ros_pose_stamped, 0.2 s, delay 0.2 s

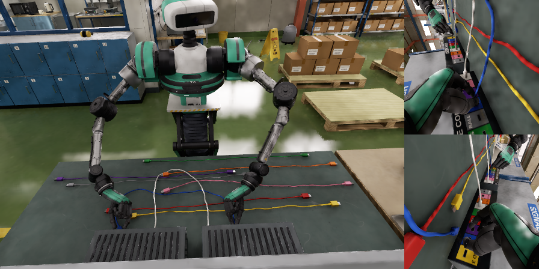R 602 -284 42, 81 1 -59, 0 100 1, 12, tips 15 27 124, 15 66 126, 6 43 74, -10 40 66, -21 39 59. L 611 146 44, 80 -2 -60, 2 100 0, 0, tips 17 -40 125, 16 -55 126, 6 -45 63, -10 -42 56, -22 -41 51. Base. Camera 1079 38 795, -81 0 -59, 2 100 -3
right_pose: {position: {x: 0.6019, y: -0.2843, z: 0.0421}, orientation: {x: 0.001, y: 0.892, z: 0.005, w: 0.452}}
right_gripper: {position: 0.0121}
right_thumb: {thumb_x: 0.0151, thumb_y: 0.0273, thumb_z: 0.1243}
right_index: {index_x: 0.0154, index_y: 0.0658, index_z: 0.1257}
right_middle: {middle_x: 0.0064, middle_y: 0.0432, middle_z: 0.0741}
right_ring: {ring_x: -0.0100, ring_y: 0.0399, ring_z: 0.0655}
right_little: {little_x: -0.0212, little_y: 0.0394, little_z: 0.0592}
left_pose: {position: {x: 0.6112, y: 0.1463, z: 0.0441}, orientation: {x: 0.011, y: 0.893, z: -0.005, w: 0.450}}
left_gripper: {position: 0.0000}
left_thumb: {thumb_x: 0.0167, thumb_y: -0.0396, thumb_z: 0.1247}
left_index: {index_x: 0.0161, index_y: -0.0547, index_z: 0.1260}
left_middle: {middle_x: 0.0063, middle_y: -0.0453, middle_z: 0.0627}
left_ring: {ring_x: -0.0100, ring_y: -0.0423, ring_z: 0.0560}
left_little: {little_x: -0.0216, little_y: -0.0413, little_z: 0.0511}
base: {forward: 0.0000, left: 0.0000, turn_left: 0.000}

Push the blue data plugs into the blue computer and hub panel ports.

right_pose: {position: {x: 0.6035, y: -0.2843, z: 0.0407}, orientation: {x: 0.001, y: 0.893, z: 0.005, w: 0.451}}
right_gripper: {position: 0.0120}
right_thumb: {thumb_x: 0.0152, thumb_y: 0.0278, thumb_z: 0.1250}
right_index: {index_x: 0.0159, index_y: 0.0656, index_z: 0.1257}
right_middle: {middle_x: 0.0063, middle_y: 0.0432, middle_z: 0.0737}
right_ring: {ring_x: -0.0101, ring_y: 0.0400, ring_z: 0.0657}
right_little: {little_x: -0.0208, little_y: 0.0395, little_z: 0.0592}
left_pose: {position: {x: 0.6114, y: 0.1460, z: 0.0445}, orientation: {x: 0.008, y: 0.891, z: -0.003, w: 0.454}}
left_gripper: {position: 0.0001}
left_thumb: {thumb_x: 0.0157, thumb_y: -0.0416, thumb_z: 0.1217}
left_index: {index_x: 0.0169, index_y: -0.0517, index_z: 0.1231}
left_middle: {middle_x: 0.0063, middle_y: -0.0437, middle_z: 0.0673}
left_ring: {ring_x: -0.0099, ring_y: -0.0406, ring_z: 0.0602}
left_little: {little_x: -0.0207, little_y: -0.0399, little_z: 0.0562}
